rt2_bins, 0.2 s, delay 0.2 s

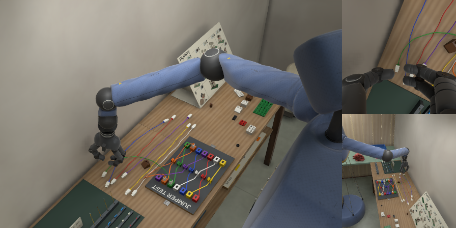R 897 28 82, 12 7 -99, -86 -49 -13, 19, tips 0 -22 159, 15 20 160, -15 20 160. Base. Camera -80 654 1445, 49 -52 -69, -73 -68 -1

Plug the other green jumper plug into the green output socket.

0 129 128 113 128 129 132 224 128 128 128 128 128 128 128 128 128 128 128 128
